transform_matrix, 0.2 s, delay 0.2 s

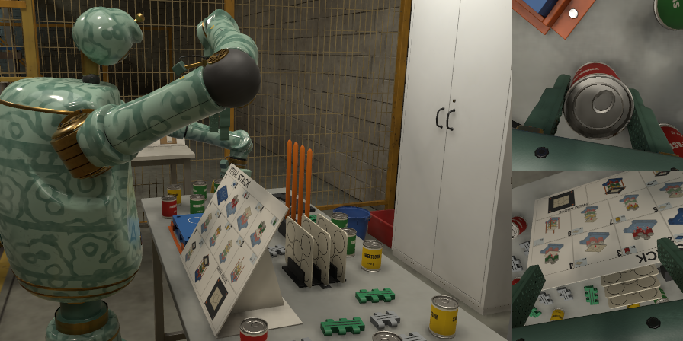R 325 -126 397, 0 0 -100, 0 100 0, 110. L 483 458 49, -18 -10 -98, -51 86 1, 52. Base. Camera 119 -1180 563, 26 94 -23, 96 -26 1
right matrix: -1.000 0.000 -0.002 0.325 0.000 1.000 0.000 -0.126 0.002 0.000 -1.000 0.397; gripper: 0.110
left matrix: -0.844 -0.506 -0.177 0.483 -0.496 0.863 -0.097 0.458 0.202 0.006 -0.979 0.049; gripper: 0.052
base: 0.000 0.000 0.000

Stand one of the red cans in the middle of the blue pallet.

right matrix: -1.000 0.000 -0.001 0.325 0.000 1.000 0.001 -0.126 0.001 0.001 -1.000 0.397
left matrix: -0.844 -0.507 -0.175 0.482 -0.497 0.862 -0.097 0.457 0.200 0.005 -0.980 0.109; gripper: 0.041
